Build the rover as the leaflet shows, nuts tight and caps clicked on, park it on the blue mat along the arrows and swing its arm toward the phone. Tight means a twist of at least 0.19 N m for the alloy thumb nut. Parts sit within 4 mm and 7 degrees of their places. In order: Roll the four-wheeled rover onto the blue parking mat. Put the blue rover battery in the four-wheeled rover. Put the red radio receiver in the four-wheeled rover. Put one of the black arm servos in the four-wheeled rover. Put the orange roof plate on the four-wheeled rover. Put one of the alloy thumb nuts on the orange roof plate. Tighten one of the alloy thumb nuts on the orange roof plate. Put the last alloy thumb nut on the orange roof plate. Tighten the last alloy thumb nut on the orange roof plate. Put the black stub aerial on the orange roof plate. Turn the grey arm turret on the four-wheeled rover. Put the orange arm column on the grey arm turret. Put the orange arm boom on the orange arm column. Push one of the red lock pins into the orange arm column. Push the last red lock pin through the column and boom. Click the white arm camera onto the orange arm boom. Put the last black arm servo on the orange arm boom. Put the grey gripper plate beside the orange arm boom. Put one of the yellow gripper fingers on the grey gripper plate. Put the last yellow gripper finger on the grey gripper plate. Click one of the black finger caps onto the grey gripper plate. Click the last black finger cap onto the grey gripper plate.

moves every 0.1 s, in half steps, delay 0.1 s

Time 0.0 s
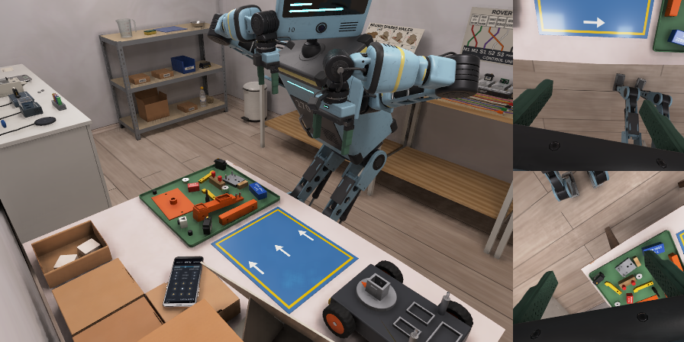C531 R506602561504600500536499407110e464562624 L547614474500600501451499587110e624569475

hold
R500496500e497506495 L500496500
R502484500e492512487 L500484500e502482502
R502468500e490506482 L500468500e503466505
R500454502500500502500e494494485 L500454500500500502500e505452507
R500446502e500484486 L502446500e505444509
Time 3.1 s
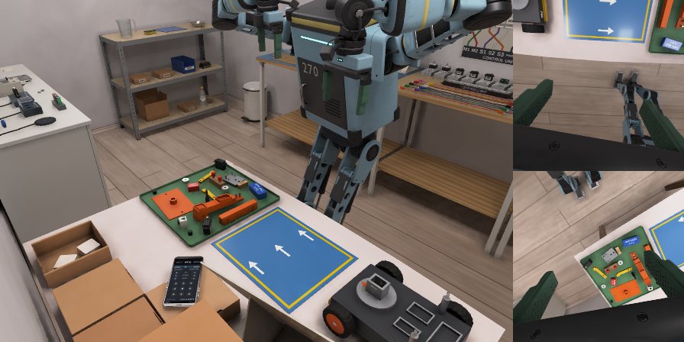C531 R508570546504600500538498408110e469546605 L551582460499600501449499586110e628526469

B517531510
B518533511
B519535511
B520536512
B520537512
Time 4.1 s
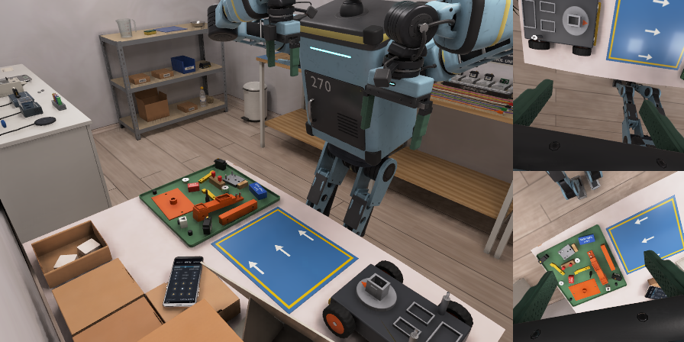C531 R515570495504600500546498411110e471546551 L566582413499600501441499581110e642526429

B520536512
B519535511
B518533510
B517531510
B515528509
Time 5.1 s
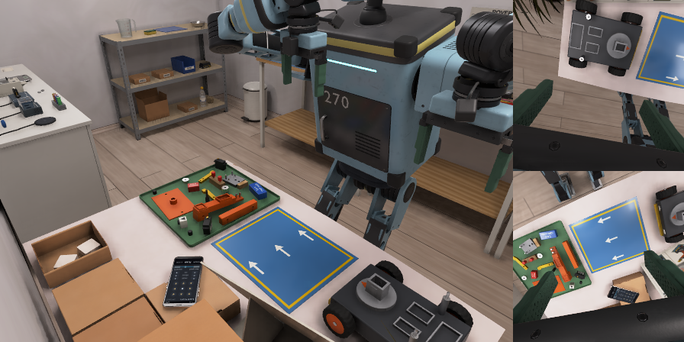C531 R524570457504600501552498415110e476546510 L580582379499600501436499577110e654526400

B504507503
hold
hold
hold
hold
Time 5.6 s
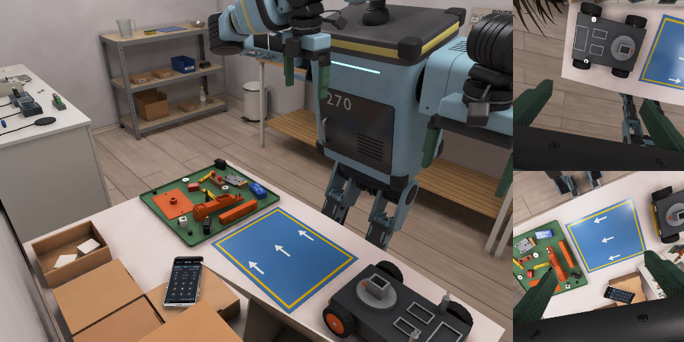C531 R525570455504600500553498415110e476546508 L581582378499600501436499577110e655526399

hold
hold
hold
L504500499500498500500
L509502495500496502500
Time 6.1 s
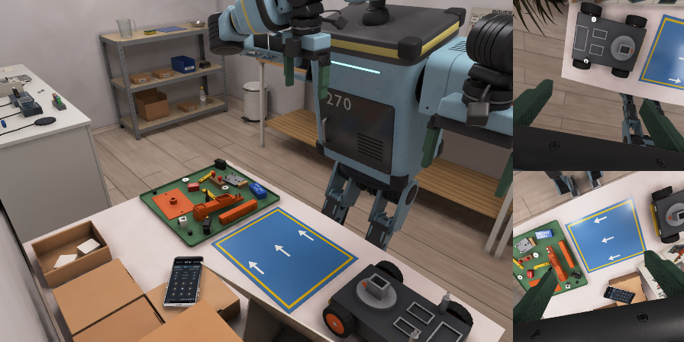C531 R525570455504600500553498415110e476546508 L581582377499600501436499576110e655526399

L514504490500494502500
L520508489502492502500e518510503
L524510487502490502500e521512505
L526512486502490502500e526518504
L529516484501488504500e528524502
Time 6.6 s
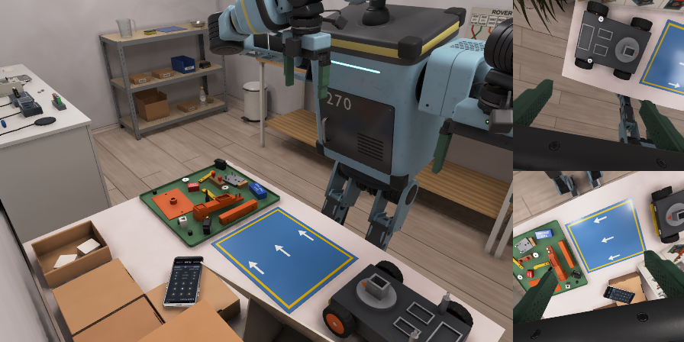C531 R525570455504600500553498415110e476546508 L587584374497600502430496571110e661530399

L531518484501486504500e532526505
L532524487503486505500e532532503
L532530489505486505500e530538500
L528530488505486505500e530540500
L524538491507488505500e527546498
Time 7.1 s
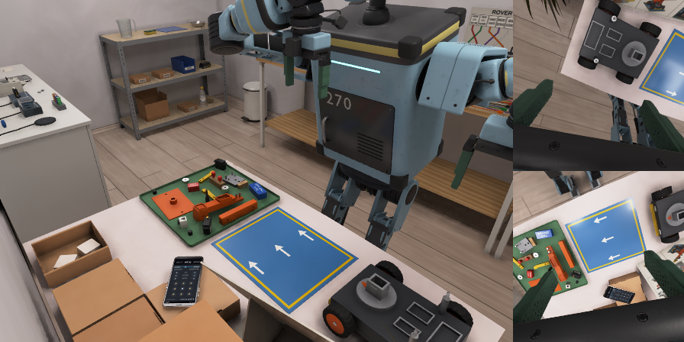C531 R525569455504600500553498415110e477546508 L595591371491600505421490561110e669539400

L519542495507488505500e523550497
L512546498507490505500e519554495
L506550503507492505500e513556492
L497548506507494505500e508556489
L488552510510496503500e498560484
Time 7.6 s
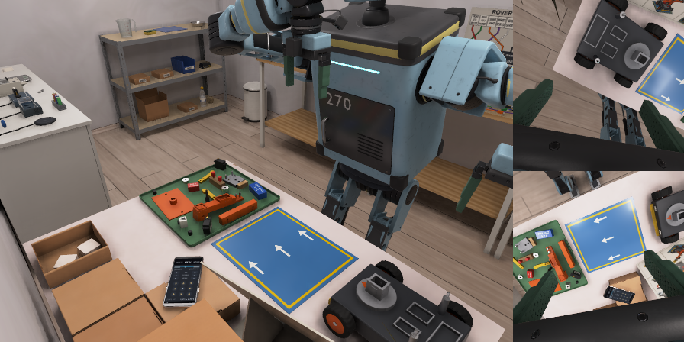C531 R525569455504600500553498415110e476546508 L597602370486598510417483554110e674551399

L480550513510498503500e492558483
L471550516508500503500e483556479
L465544519506504501500e477550476
L460540522504506501500e471542477
L456540524504508501500e467542475
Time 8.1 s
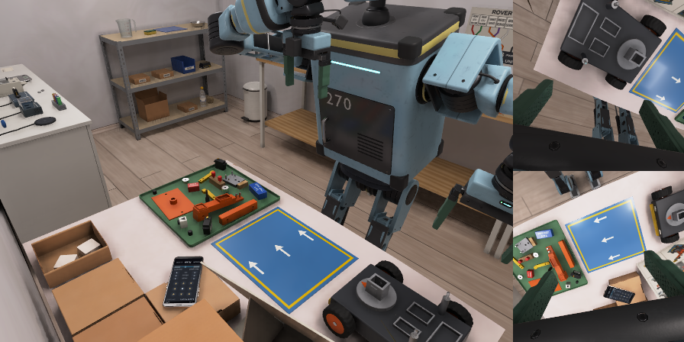C531 R525569455504600500553498415110e477546508 L590615374484597518418477553110e671566394

L452532523502508500500e461534474
L450528523498510498500e455526473
L448522523496512497500e455522475
L452520523497512495500e451514475
L456514522495512495500e455504479
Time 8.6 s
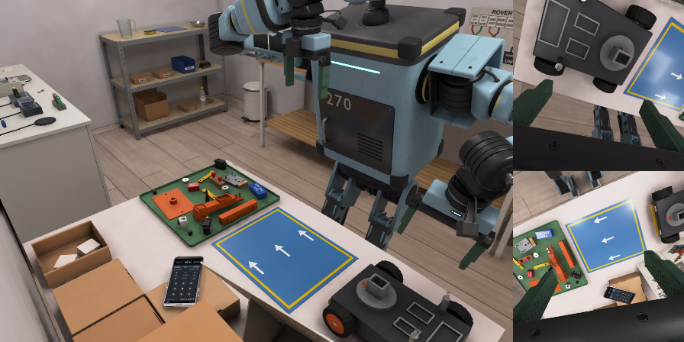C531 R525569455504600500553498415110e476546508 L577622380487597519423478560110e661575387

L459510520493512495500e455502479
L461504516490512497500e458494482
L467510515491512495500e458494484
L470500510488510496500e459488488
L474500508489508494500e465484489
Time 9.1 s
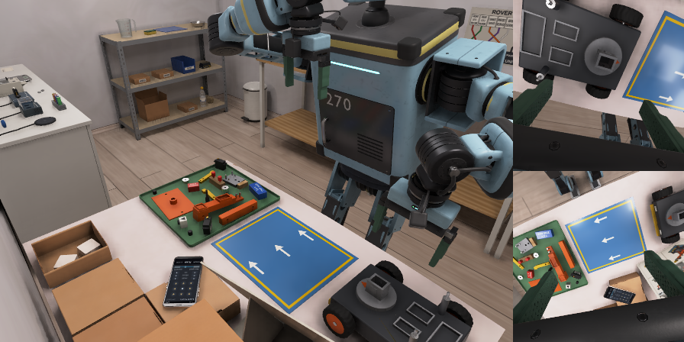C531 R525569455504600500553498415110e476546508 L567625385494599512429487570110e649574382

L479502507491508495500e467486489
L481498503490508497500e473486492
L486496502490506497500e477486494
L490496502492504497500e482486495
L492498501494504497500e482488497
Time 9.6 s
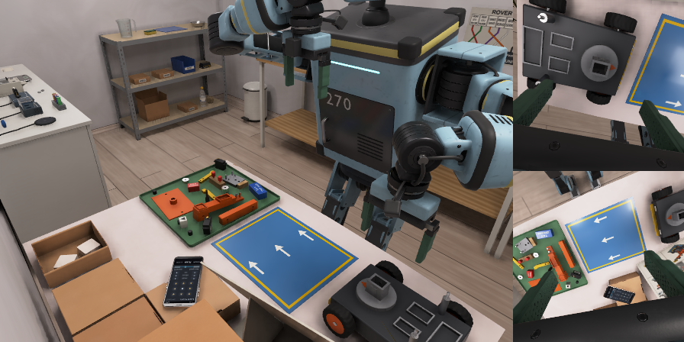C531 R525569455504600500553498415110e476546508 L562624386499600503434497575110e640570379

L492500501496504497500e486492498
L494498499496502499500
hold
hold
hold
R490514511e487498516 L500506500500500500460
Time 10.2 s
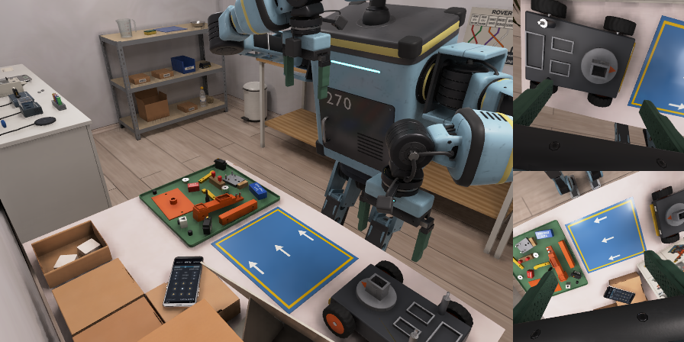C531 R525570455504600500553498415110e477546508 L561624386500600500435500576110e638569379

R478532523e474494539 L500514500500500500460
R462554539500502500500e462490565 L500518502500500500460
R452566551500502502500e457490583 L500516502500500500471
R444580560e453516584 L502522500
R440586562500502500500e453542582 L500528500
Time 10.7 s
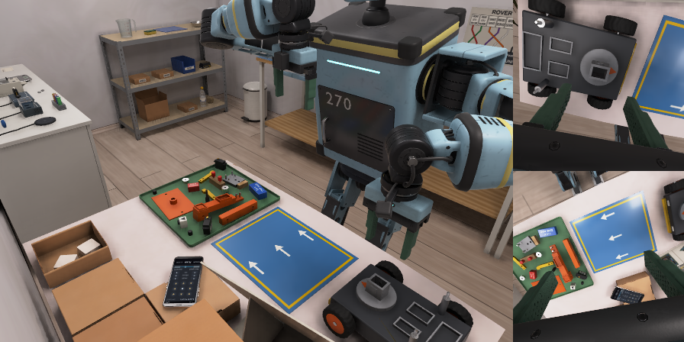C531 R516582464503600500552499414110e466546525 L561628386500600500435500576060e638570379

R438588562500504500500 L500532500
R438586564500502502500 L500532500
R438590566502502502500 L502534500
R440588564 L500532500
R440588564500502502500 L500532500
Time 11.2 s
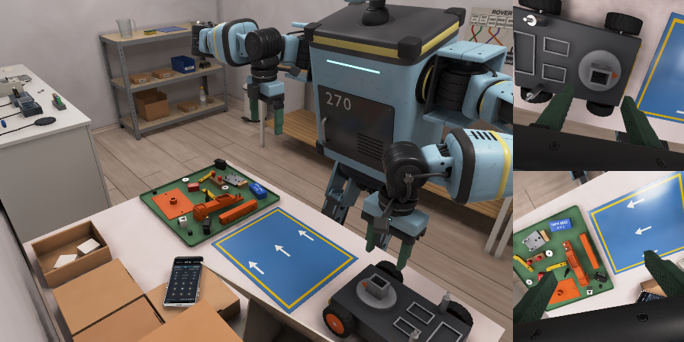C531 R501604480502600500550499414110e458559544 L561636386500600500435500576060e637572379

R438588564500504502500e496544596 L500530500
R438588564e502546595 L500528500
R440586564500502502500e509550590 L500524500
R444584560500502502500e514542583 L502522500
R450572553500502502500 L502516500
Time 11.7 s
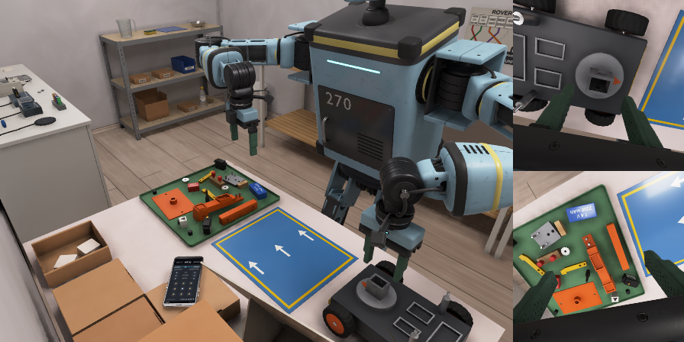C531 R484628497501600500548500412110e457573569 L561644386500600500435500576060e636575378

R462554539500502502500 L500514500
R474538526 L500516500
R486520512
hold
L500500500
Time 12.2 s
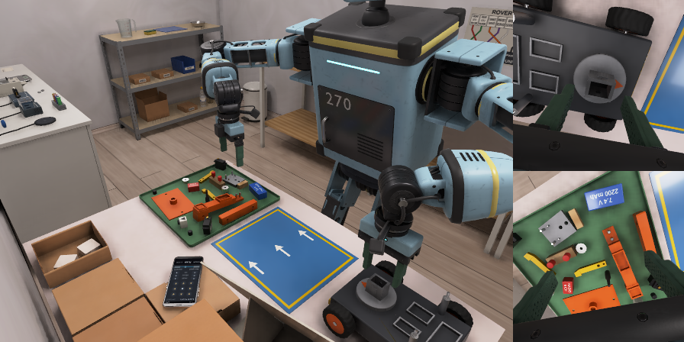C531 R475642506500600500547500412110e460578581 L561648386500600500435500576060e636577379

hold
L500504500
L500518502
L498532502502500500500
L498538502e492506499
L500536500
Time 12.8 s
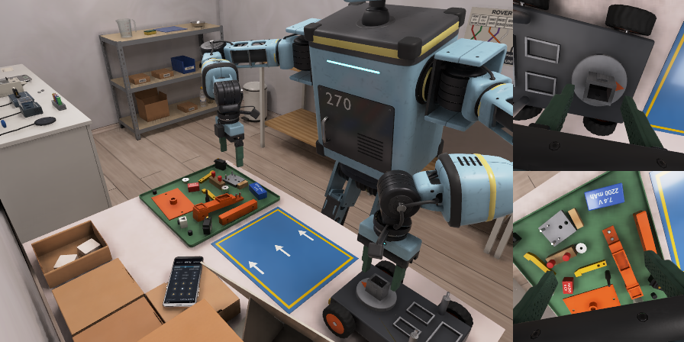C531 R475642506500600500547500412110e460578581 L561651387500600501435499576060e635578379

L500522500
hold
hold
R500500502 L500500500500500500495
hold
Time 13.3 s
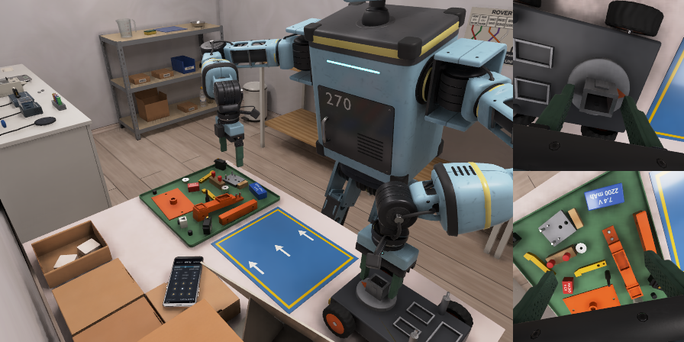C531 R475641506500600500547500412110e460578581 L560656387500600501435499576060e634579378

L500500500500500500495
hold
L500500500500500500495
hold
L500500500500500500495
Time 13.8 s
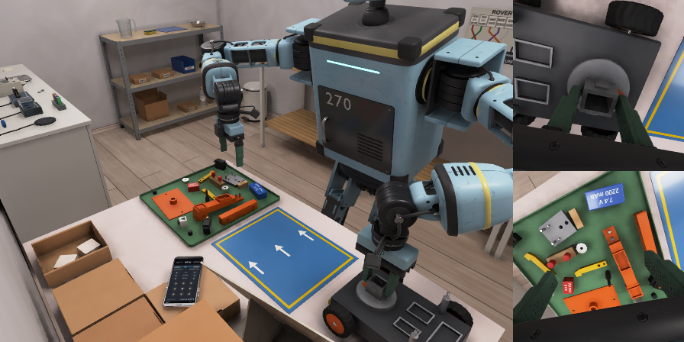C531 R475641507500600500547500412110e460578582 L560656387500600501435499576045e634579378

hold
L500500500500500500495
hold
hold
hold
L486498514500498500495
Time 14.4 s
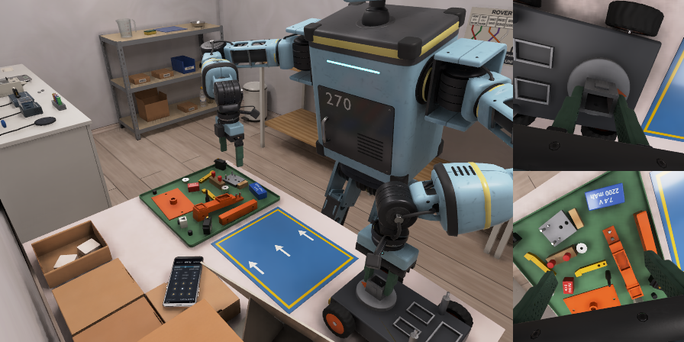C531 R475641507500600500547500412110e460578582 L560656387500600501435499576039e634579378

L469496530
R500500500 L452494548500498502500
L443492554500496502500
L437490557
L437488555500498502500e429500502
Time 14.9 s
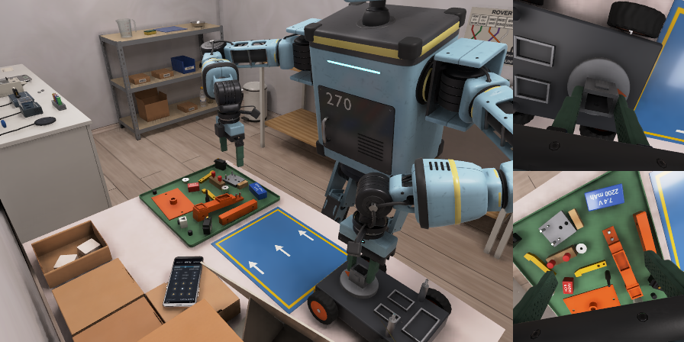C531 R475641506500600500547500412110e460578581 L552656397500600501432499573039e626581378

L439486558
L439486558500500502500
L441490560
L443490558
L441484558
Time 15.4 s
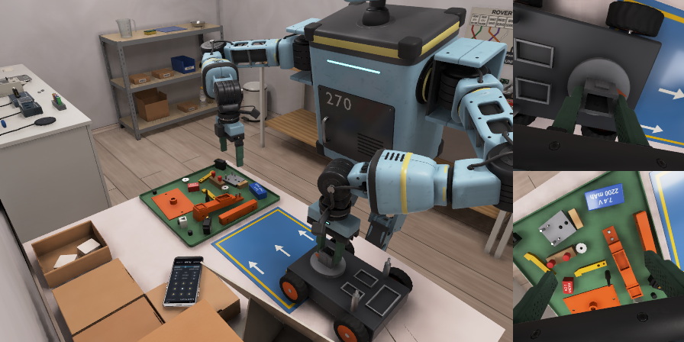C531 R475641506500600500547500412110e460577581 L537656411500600501431499573039e607583379

L441484558500500502500e428500522
L444484560e428498524
L449484559e429500528
L449486559e429502532
L449486559498502500500e432500536
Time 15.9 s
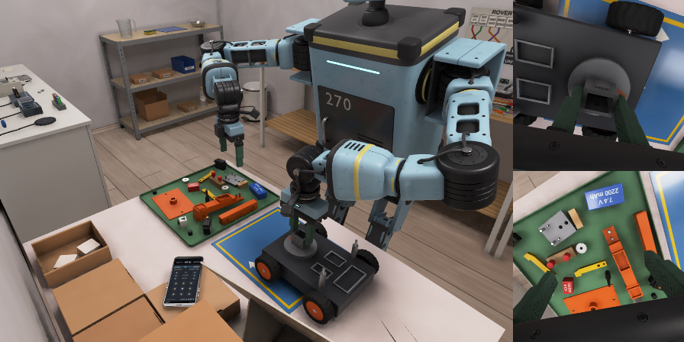C531 R475641506500600500547500412110e460578581 L522655427499600502431498573039e589585385

L450490561e433502541
L450490561498504500500e435502543
L452492562e437504543
L455494560500504500500e443504544
L462494553500504500500e453502542
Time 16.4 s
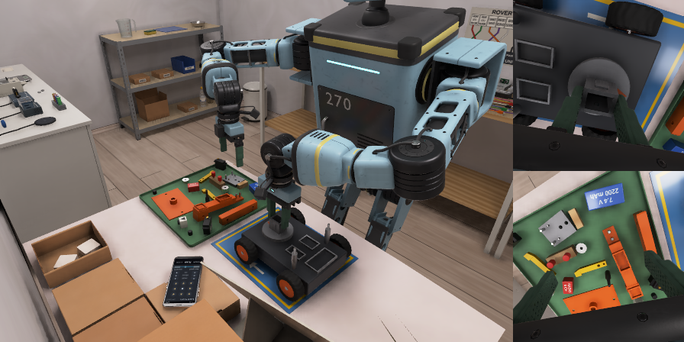C531 R475642506500600500547500412110e460577581 L508655442500600501433499574039e571587395

L472494540500504500500e467500531
L487494522e481498517
L497494508e493496505
Le500496498
hold
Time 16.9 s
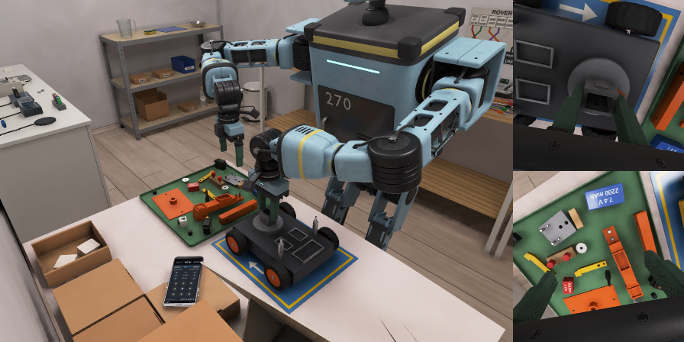C531 R475641506500600500547500412110e460577581 L503655449500600501435499576039e564588402

hold
L506492501
L512492502
hold
hold
hold
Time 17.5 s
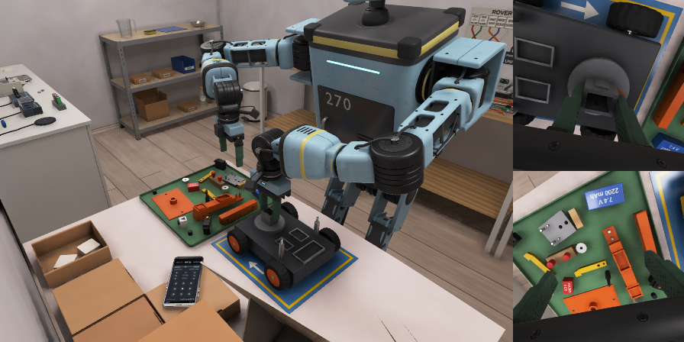C531 R475641506500600500547500412110e460577581 L504655450500600501435499576039e564588401

L502502500500498500516
hold
hold
hold
hold
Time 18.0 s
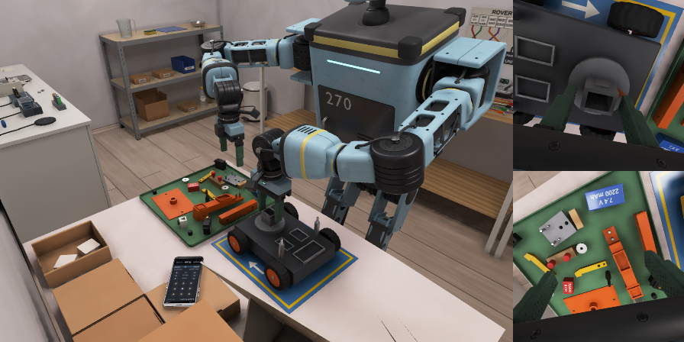C531 R475641507500600500547500412110e460577581 L505655450500600501434499575055e564588401

hold
hold
R500488500 L500480500
R500480500 L500460500e499472494
R502478500 L500446498
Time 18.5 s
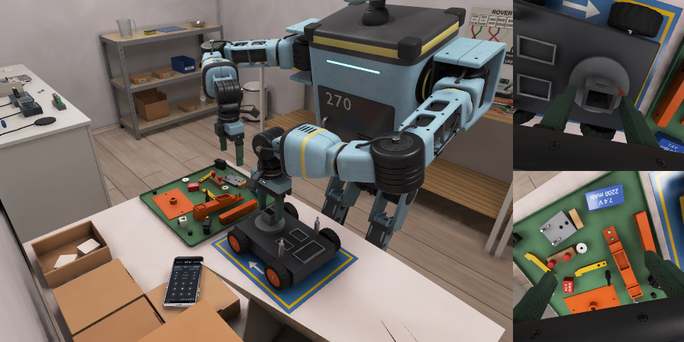C531 R475639506500600500547500412110e460577582 L505651450500600501434499575055e564586401

R506484501 L507444493
R510492501 L524448477
R512500502500500500478 L545456456
R518512501 L566464437
R524524502 L580466425e588474438
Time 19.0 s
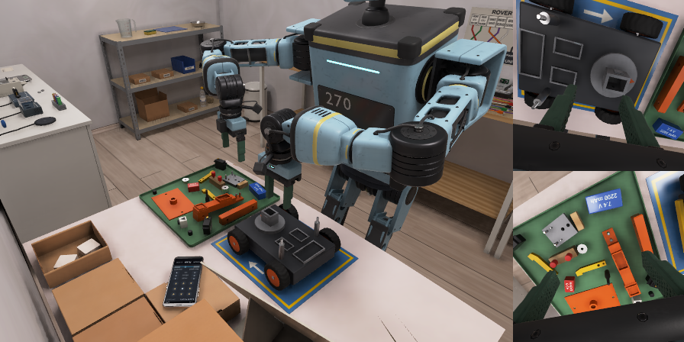C531 R477638507500600500547500412097e460576582 L512640443499600501434499575055e570580395

R528532502 L585468420e600474440
R530538502 L585468420e607476447
R534548505 L587470420
R538552504 L587468418
R540554504 L587470418
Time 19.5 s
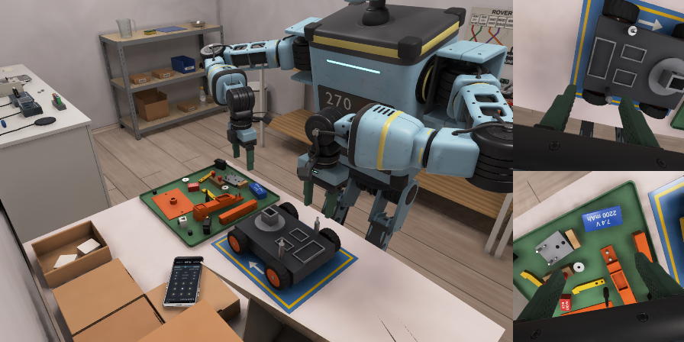C531 R485649508500600500547500412088e460581580 L535631422499600501434499576055e597574380

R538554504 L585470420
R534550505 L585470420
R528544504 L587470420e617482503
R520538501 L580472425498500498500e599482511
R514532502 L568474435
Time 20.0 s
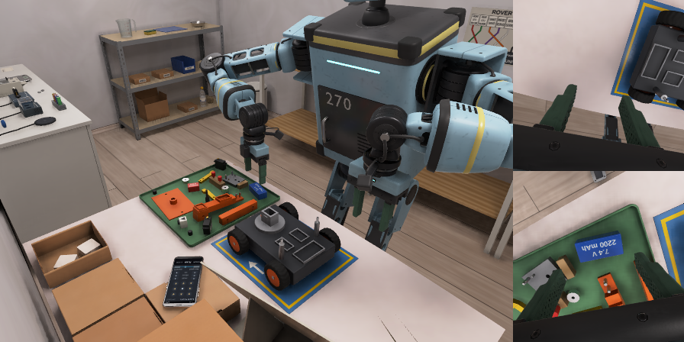C531 R495663509500600500547500412088e461590576 L560622398499600500435499576055e635569378

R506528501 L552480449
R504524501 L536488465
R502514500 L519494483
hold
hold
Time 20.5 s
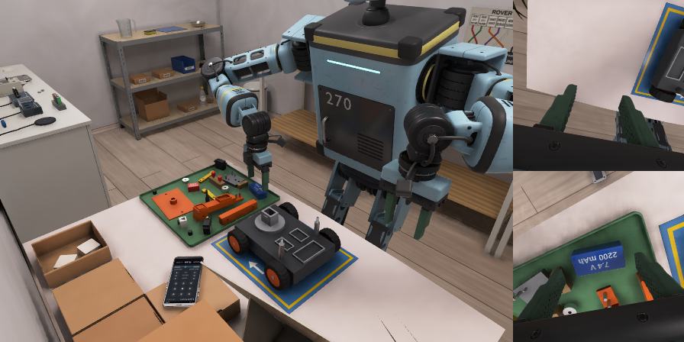C531 R496668509500600500547500412088e461593575 L569619390499600500435500576055e646569381

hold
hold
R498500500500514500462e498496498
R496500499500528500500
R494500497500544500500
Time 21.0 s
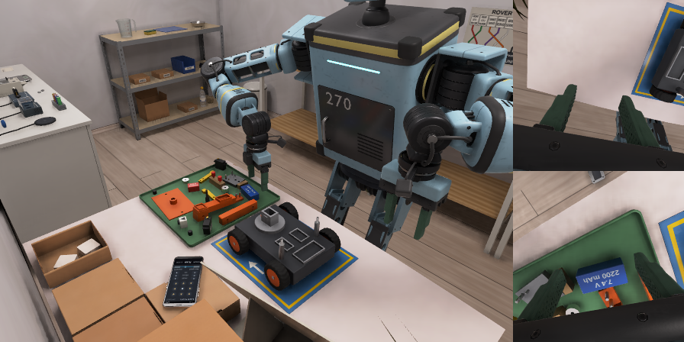C531 R496668509500600500541500409080e461593575 L569619390500600500435500576055e645569381

R494498497502558500500
R494500497502568500500
R492500497500574500500
R492500497500576500500
R492500497500578500500
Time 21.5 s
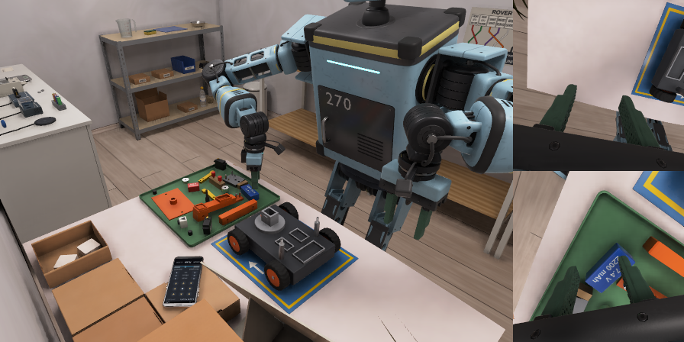C531 R494668508500600500476500403050e462596576 L569619390500600500435500576055e645569381

R492500497500578500500e504506503
R492500497500576500500e502504502
R492500497500570500500e502506500
R494502497502562500500e504510503
R494500497502548502500
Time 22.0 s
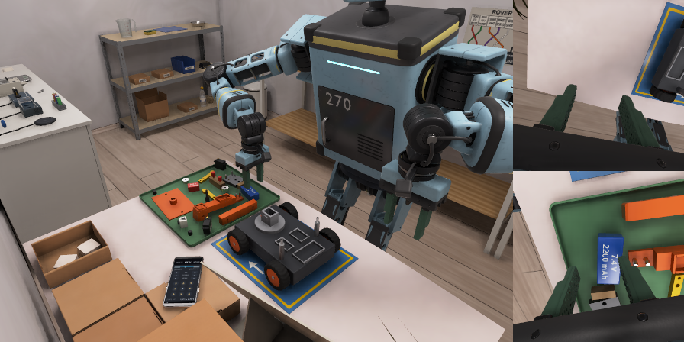C531 R492668507500600501421501439050e463598577 L569619390500600500435500576055e645569381

R496500497500534500500
R500500500500516500500
hold
R500500500500500500500
hold
R498500500500500500491
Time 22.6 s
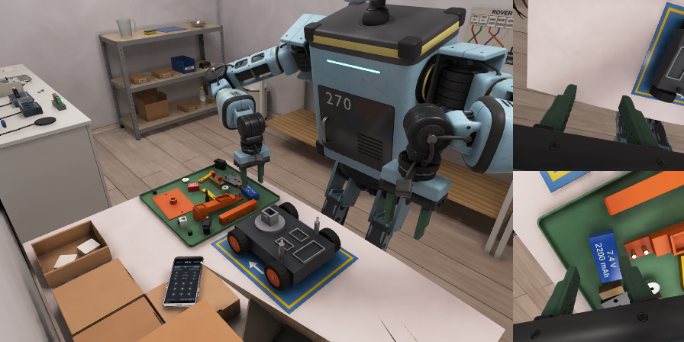C531 R491668507500600501412500452050e464598577 L569619390500600500435500576055e645569381

R488502496498498502500
R481502495498496502500
R484502496
hold
hold
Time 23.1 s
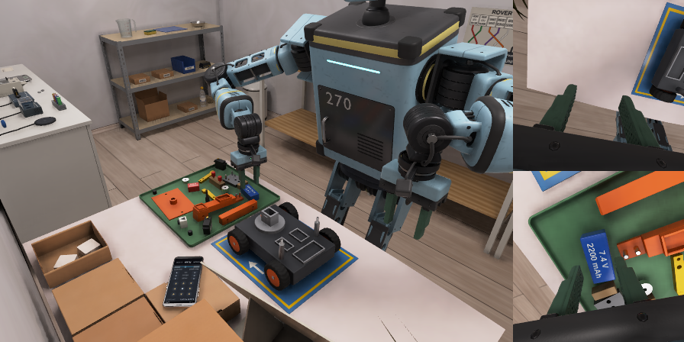C531 R488668506499600500413499451041e464598577 L569619390500600500435500576055e645569381

hold
R500514498500498502500
R500532498
R502538500
R500534500
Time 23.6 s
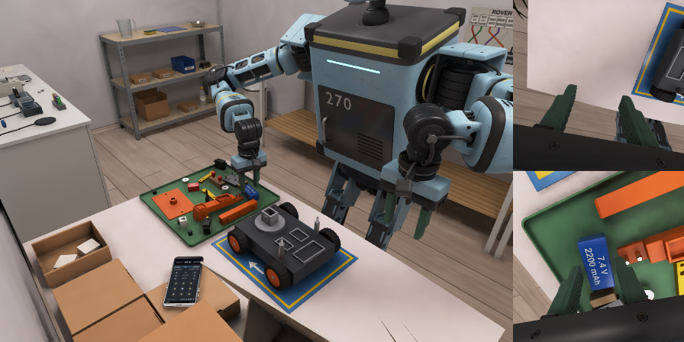C531 R488674506499600500414499450041e464600577 L569619390500600500435500576055e645569381

R500522500
hold
hold
R500498500498500500460
hold
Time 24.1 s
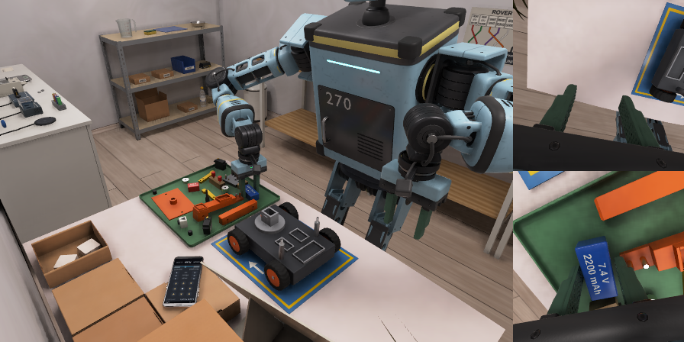C531 R488676506499600500414499450040e465602576 L569619390500600500435500576055e645569381

hold
hold
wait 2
R500480500
R500456500500504500500
R500432500502512500500
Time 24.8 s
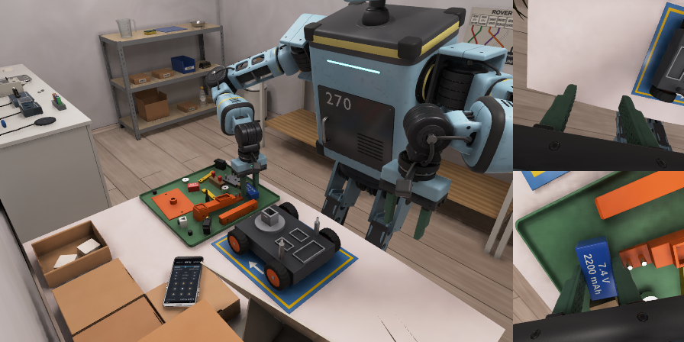C531 R488673506499600499413498450033e465601577 L569619390500600500435500576055e645569381

R500414498502520498500e488464500
R506408487500528498500e484466487
R513414470500536500500e483478465
R527436441502540500500e483500423
R540454411502542500500e489512387
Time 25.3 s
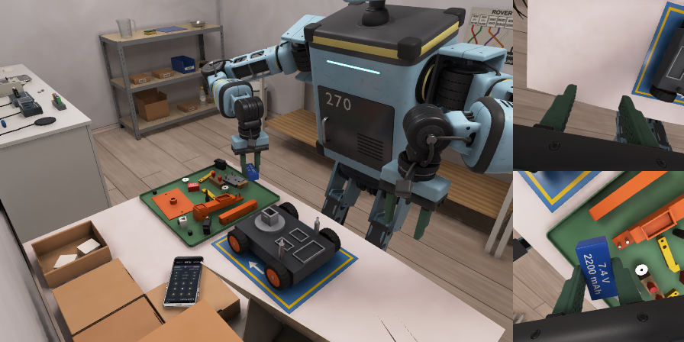C531 R491650499499600500403499477033e460594569 L569619391500600500435500576055e645569381

R548476394502540498500e500522366
R551484386500540500500e510522364
R553490387500540500500
R553488387500538500500
R551488386498538500500
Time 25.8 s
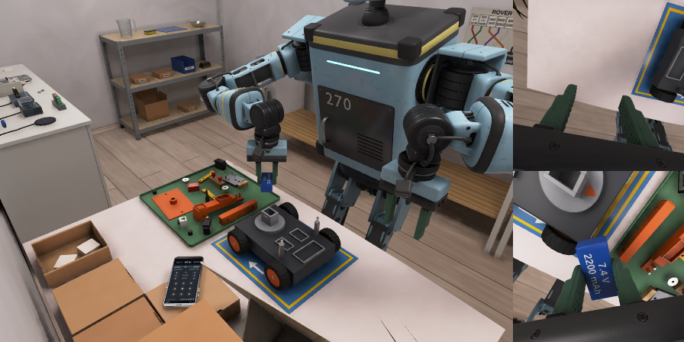C531 R504646473500600502401499511033e463599540 L569619390500600500435500576055e645569381

R551488386498540500500
R551488386500540500500
R552488384500538502500
R552490384500538502500
R551494388498540502500
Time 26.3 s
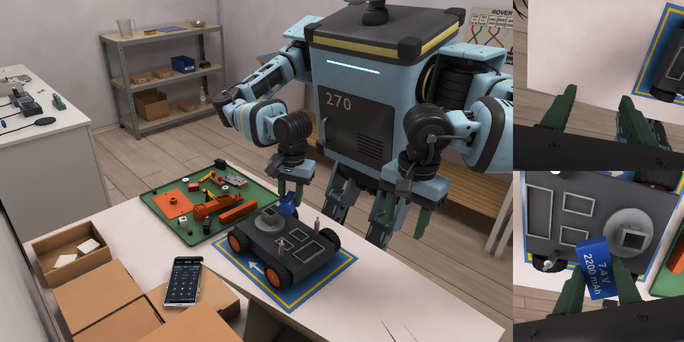C531 R520643439500600502413498549033e482598503 L569619390500600500435500576055e645569381

R545504400498540500500
R537516416500536500500
R520538446500530502500
R508554475498526502500
R499556492498518500500
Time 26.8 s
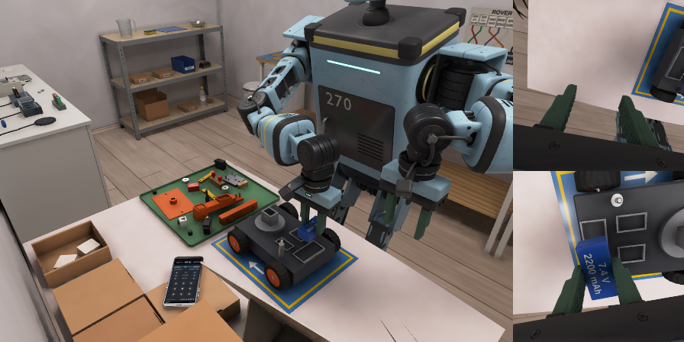C531 R529648421500600503431498572033e497597490 L569619390500600500435500576055e645569381

R498546500498510500500
R500534502
R500520500
R498508500
hold
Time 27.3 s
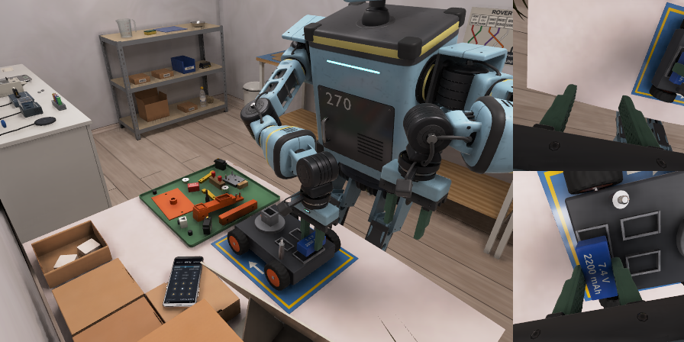C531 R528657420500600502436499577033e500602491 L569619390500600500435500576055e645569381

hold
R500500500
hold
R494502497498502500500
R491504495498502502500
R493506495498502502500
R498506498
